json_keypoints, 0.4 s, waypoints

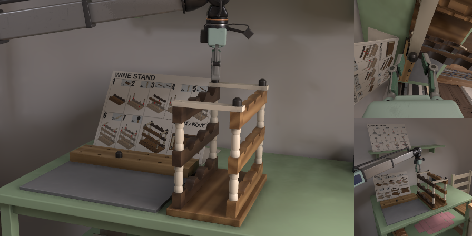R 928 323 1117, 0 0 -100, 30 -95 0, 40. Camera 1332 -1122 1336, -33 92 -23, 94 34 1
{"arm": {"points": [928.0, 323.1, 1237.1, 918.9, 351.9, 1117.1, 936.8, 294.5, 1117.0]}}

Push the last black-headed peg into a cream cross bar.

{"arm": {"points": [864.8, 312.8, 1237.6, 856.2, 341.8, 1117.6, 872.9, 284.0, 1117.6]}}
